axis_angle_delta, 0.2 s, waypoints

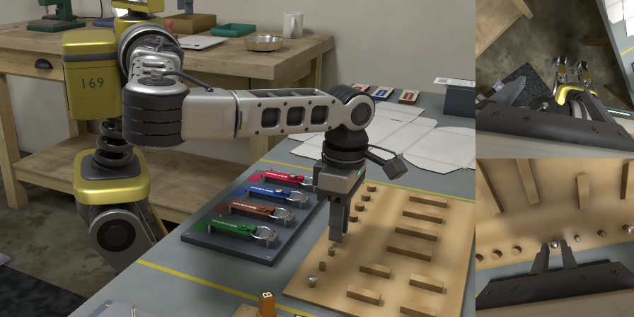R 301 -498 22, 0 0 -100, -67 -74 0, 23. L 180 214 303, 0 0 -100, 0 -100 0, 110. Base. Camera -52 -1162 457, 24 89 -39, 96 -26 0

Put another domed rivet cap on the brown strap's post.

right position: 0.0 0.0 0.0; gripper: 0.9
left position: 0.0 0.0 0.0
